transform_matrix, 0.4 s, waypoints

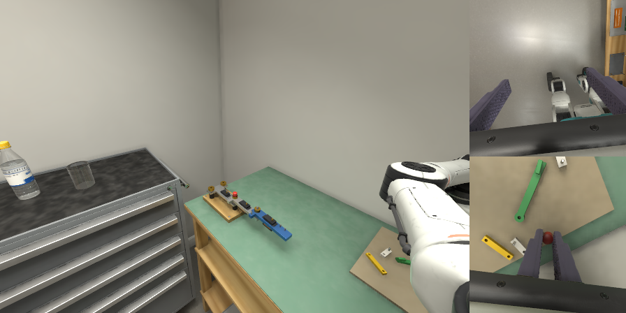R 85 -815 60, 0 0 -100, 78 -63 0, 17. L 409 163 319, 0 0 -100, 0 -100 0, 128. Base. Head -40 25. Camera 140 -59 560, 70 -58 -42, -64 -77 0
right matrix: 0.629 0.778 -0.001 0.085 0.778 -0.629 0.000 -0.815 -0.001 -0.001 -1.000 0.060; gripper: 0.017
left matrix: 1.000 0.002 0.000 0.409 0.002 -1.000 0.000 0.163 0.000 0.000 -1.000 0.319; gripper: 0.128
base: 0.000 0.000 0.000
head: -0.696 0.437

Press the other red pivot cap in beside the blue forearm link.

right matrix: 0.528 0.849 0.006 0.192 0.849 -0.528 -0.002 -0.729 0.001 0.006 -1.000 0.097; gripper: 0.000
